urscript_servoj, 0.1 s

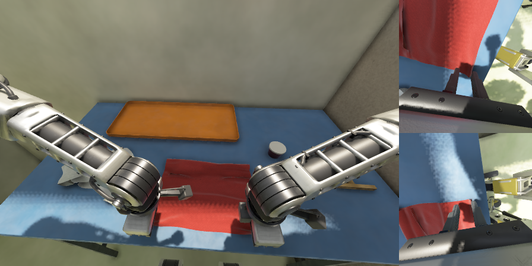R joints 88 33 -117 140 68 -81 21, 232 -132 31, 2 -12 -99, -100 1 -3, 28. L joints 92 33 -120 140 -112 77 19, 239 136 31, 3 11 -99, -100 1 -3, 28. Torso joints 390. Base. Camera 121 4 466, 70 3 -71, 4 -100 0
servoj([1.5375, 0.5794, -2.0455, 2.4507, 1.1818, -1.4061, 0.3743]) # right
rq_move(190) # right
servoj([1.6029, 0.5792, -2.1027, 2.4407, -1.9486, 1.3438, 0.3365]) # left
rq_move(190) # left
set_torso([0.390])
set_base([0.000, 0.000, 0.0000])

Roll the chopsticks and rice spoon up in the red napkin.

servoj([1.4908, 0.5600, -2.0772, 2.4426, 1.1209, -1.4018, 0.4094]) # right
servoj([1.5552, 0.5642, -2.1342, 2.4362, -2.0136, 1.3413, 0.3704]) # left
